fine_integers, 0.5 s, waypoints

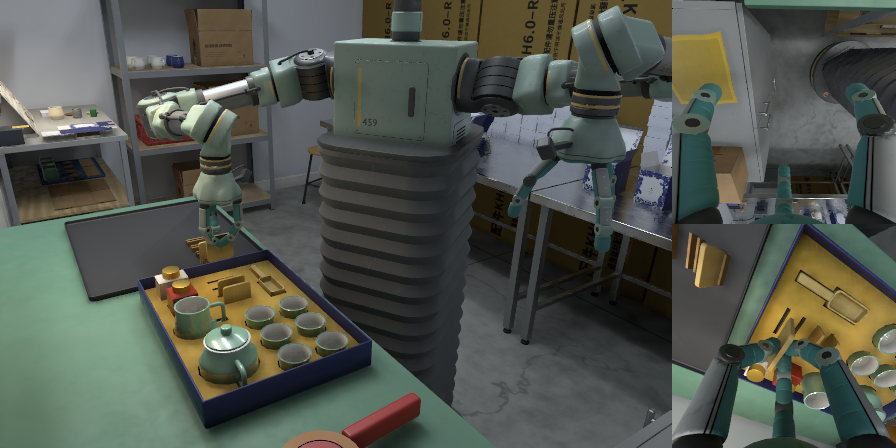R 399 -240 1020, -1 -4 -100, 52 85 -4, 2, tips 0 -13 146, 6 3 145, -6 4 145. L 376 404 1181, 0 0 -100, 0 -100 0, 142, tips 0 82 147, 71 -41 147, -71 -41 147. Base. Camera 1157 428 1456, -82 -43 -38, -47 88 0
39921,-24033,101961,8460,30186,-681,192,0,-1292,14615,551,345,14537,-646,374,14482,37577,40420,118054,-31412,-17,32,14210,0,8200,14657,7110,-4105,14652,-7109,-4104,14653,0,0,0

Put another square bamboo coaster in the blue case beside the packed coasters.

41618,-21611,98062,8447,30144,-660,0,0,149,13854,-454,-946,13636,259,-618,13780,37553,40417,118062,-31406,-17,19,14210,0,8201,14656,7110,-4105,14652,-7109,-4104,14653,-2,0,2
